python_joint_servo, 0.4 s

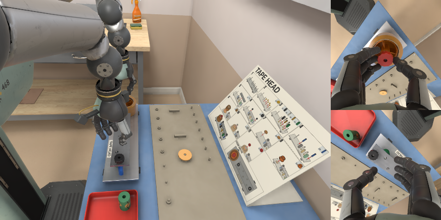R joints 126 31 -113 129 -69 22 51, 408 -122 146, 1 0 -100, -70 71 -1, 39, tips 0 -29 145, 23 27 147, 0 28 147, -23 27 146. L joints 123 35 -117 128 -67 16 40, 420 149 109, 1 -1 -100, 76 65 0, 33, tips 0 25 145, 23 -21 146, 0 -26 147, -23 -18 146. Torso joints 713. Base. Camera 475 -539 583, 14 77 -63, 99 -12 7
right.servo_j([2.208, 0.542, -1.967, 2.245, -1.200, 0.378, 0.893])
right.gripper.move(0.039)
right.move_thumb(0.000, -0.029, 0.145)
right.move_index(0.023, 0.027, 0.147)
right.move_middle(0.000, 0.028, 0.147)
right.move_ring(-0.023, 0.027, 0.146)
left.servo_j([2.144, 0.609, -2.049, 2.235, -1.174, 0.272, 0.702])
left.gripper.move(0.033)
left.move_thumb(0.000, 0.025, 0.145)
left.move_index(0.023, -0.021, 0.146)
left.move_middle(0.000, -0.026, 0.147)
left.move_ring(-0.023, -0.018, 0.146)
torso.move(0.713)
base.move(0.000, 0.000, 0.000)

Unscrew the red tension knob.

right.servo_j([2.211, 0.543, -1.965, 2.246, -1.201, 0.382, 0.893])
right.move_thumb(0.000, -0.029, 0.144)
right.move_index(0.023, 0.027, 0.146)
left.servo_j([2.105, 0.627, -1.996, 2.232, -1.221, 0.270, 1.656])
left.gripper.move(0.017)
left.move_thumb(0.000, 0.016, 0.142)
left.move_index(0.023, -0.019, 0.146)
left.move_middle(0.000, -0.017, 0.145)
left.move_ring(-0.023, -0.016, 0.145)
torso.move(0.711)
